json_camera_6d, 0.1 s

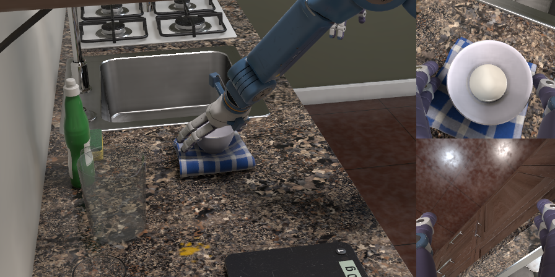R 376 -301 1847, 3 89 46, -60 39 -70, 126, tips 0 -75 146, 12 74 147, -12 74 147. L 8 -9 1480, -31 43 85, 86 -25 44, 122, tips 0 70 145, 12 -69 147, -12 -69 147. Camera 733, -3 -89 -46
{"right": {"position": [0.376, -0.301, 1.847], "rotation": [0.800, 0.256, -0.543, -0.599, 0.387, -0.701], "gripper": 0.126, "thumb": [0.000, -0.075, 0.146], "index": [0.012, 0.074, 0.147], "middle": [-0.012, 0.074, 0.147]}, "left": {"position": [0.008, -0.009, 1.480], "rotation": [-0.405, -0.866, 0.293, 0.861, -0.252, 0.443], "gripper": 0.122, "thumb": [0.000, 0.070, 0.145], "index": [0.012, -0.069, 0.147], "middle": [-0.012, -0.069, 0.147]}}

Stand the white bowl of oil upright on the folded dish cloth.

{"right": {"position": [0.376, -0.302, 1.846], "rotation": [0.800, 0.257, -0.542, -0.599, 0.387, -0.701], "gripper": 0.126, "thumb": [0.000, -0.075, 0.146], "index": [0.012, 0.074, 0.147], "middle": [-0.012, 0.074, 0.147]}, "left": {"position": [0.008, -0.028, 1.470], "rotation": [-0.404, -0.867, 0.293, 0.861, -0.252, 0.442], "gripper": 0.122, "thumb": [0.000, 0.070, 0.146], "index": [0.012, -0.068, 0.147], "middle": [-0.012, -0.069, 0.147]}}
